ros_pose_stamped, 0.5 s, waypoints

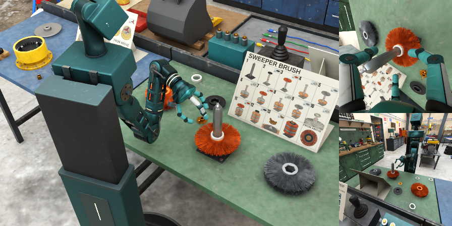R 283 -229 186, -9 -58 -81, 56 64 -52, 85, tips 0 -53 152, 36 21 153, -50 29 153. Base. Camera -794 -607 1217, 68 32 -66, 36 -93 -7
pose: {position: {x: 0.2829, y: -0.2289, z: 0.1856}, orientation: {x: 0.295, y: 0.905, z: -0.303, w: 0.052}}
gripper: {position: 0.0851}
thumb: {thumb_x: 0.0000, thumb_y: -0.0529, thumb_z: 0.1525}
index: {index_x: 0.0359, index_y: 0.0207, index_z: 0.1525}
middle: {middle_x: -0.0504, middle_y: 0.0291, middle_z: 0.1527}
base: {forward: 0.0000, left: 0.0000, turn_left: 0.000}

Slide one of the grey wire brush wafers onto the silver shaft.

pose: {position: {x: 0.2815, y: -0.2881, z: 0.2779}, orientation: {x: 0.297, y: 0.909, z: -0.280, w: 0.078}}
gripper: {position: 0.0691}
thumb: {thumb_x: 0.0000, thumb_y: -0.0422, thumb_z: 0.1525}
index: {index_x: 0.0358, index_y: 0.0210, index_z: 0.1525}
middle: {middle_x: -0.0376, middle_y: 0.0210, middle_z: 0.1528}
base: {forward: 0.0001, left: 0.0000, turn_left: 0.000}
